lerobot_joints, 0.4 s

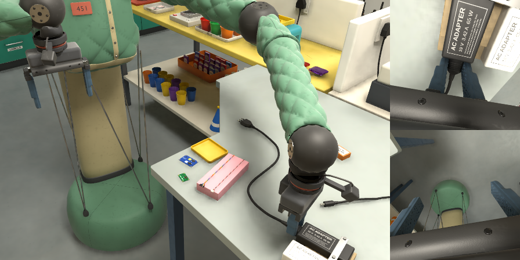R joints 87 55 -77 127 -86 99 -108, 607 -210 226, 0 0 -100, 0 -100 0, 110. L joints 86 16 -97 45 92 -81 51, 1064 151 36, 1 1 -100, 37 -93 -1, 23. Torso joints 697. Camera 1412 -287 639, -72 39 -57, 48 88 0
{"right_j1.pos": 86.7, "right_j2.pos": 55.1, "right_j3.pos": -76.8, "right_j4.pos": 127.4, "right_j5.pos": -85.6, "right_j6.pos": 99.5, "right_j7.pos": -107.6, "right_grip.pos": 100, "left_j1.pos": 86.0, "left_j2.pos": 16.1, "left_j3.pos": -96.8, "left_j4.pos": 44.9, "left_j5.pos": 92.0, "left_j6.pos": -81.0, "left_j7.pos": 50.9, "left_grip.pos": 21, "t1.pos": 697.2}

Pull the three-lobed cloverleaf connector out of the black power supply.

{"right_j1.pos": 86.7, "right_j2.pos": 55.3, "right_j3.pos": -76.7, "right_j4.pos": 127.6, "right_j5.pos": -85.5, "right_j6.pos": 99.5, "right_j7.pos": -107.5, "right_grip.pos": 100, "left_j1.pos": 86.2, "left_j2.pos": 17.5, "left_j3.pos": -96.6, "left_j4.pos": 48.7, "left_j5.pos": 91.8, "left_j6.pos": -81.3, "left_j7.pos": 53.1, "left_grip.pos": 0, "t1.pos": 697.2}
